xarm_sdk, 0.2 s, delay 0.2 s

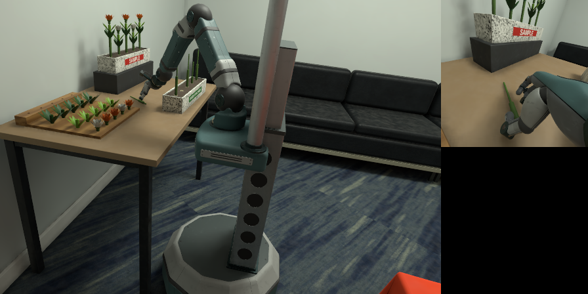R 572 -346 789, 52 14 -84, 32 -95 4, 29, tips 16 17 107, 16 77 108, 7 44 74. Base. Camera -68 1117 1281, 11 -90 -43, -98 -18 11
arm.set_servo_cartesian([572.3, -346.3, 789.4, 177.2, -32.4, 20.0])
arm.set_gripper_position(256)
arm.move_thumb(16.0, 16.5, 107.1)
arm.move_index(16.3, 77.4, 107.8)
arm.move_middle(6.6, 43.6, 73.8)
base.move(0.0, 0.0, 0.0)

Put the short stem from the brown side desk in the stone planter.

arm.set_servo_cartesian([571.1, -346.3, 788.5, 177.9, -33.2, 18.4])
arm.move_thumb(15.3, 16.7, 107.7)
arm.move_index(16.4, 77.3, 107.7)
arm.move_middle(6.6, 43.6, 74.0)
